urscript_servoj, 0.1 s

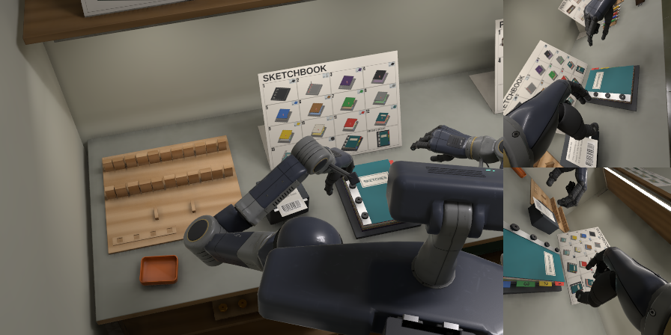R joints 10 47 -20 58 74 -71 -86, 640 -25 167, 38 41 -83, 4 89 45, 32, tips 15 15 124, 15 80 126, 6 44 74, -10 40 66, -21 39 60. L joints 62 60 -75 113 56 -78 16, 471 192 190, 0 0 -100, -91 42 0, 50, tips 15 -14 124, 24 -79 125, 6 -79 125, -10 -41 66, -22 -40 59. Torso joints 603. Base. Camera -494 141 1422, 61 18 -77, 23 -97 -4
servoj([0.1782, 0.8222, -0.3435, 1.0180, 1.2987, -1.2354, -1.5095]) # right
rq_move(170) # right
set_thumb([0.015, 0.015, 0.124]) # right
set_index([0.015, 0.080, 0.126]) # right
set_middle([0.006, 0.044, 0.074]) # right
set_ring([-0.010, 0.040, 0.066]) # right
set_little([-0.021, 0.039, 0.060]) # right
servoj([1.0905, 1.0545, -1.3099, 1.9793, 0.9820, -1.3651, 0.2774]) # left
rq_move(123) # left
set_thumb([0.015, -0.014, 0.124]) # left
set_index([0.024, -0.079, 0.125]) # left
set_middle([0.006, -0.079, 0.125]) # left
set_ring([-0.010, -0.041, 0.066]) # left
set_little([-0.022, -0.040, 0.059]) # left
set_torso([0.603])
set_base([0.000, 0.000, 0.0000])

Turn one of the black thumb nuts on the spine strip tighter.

halt
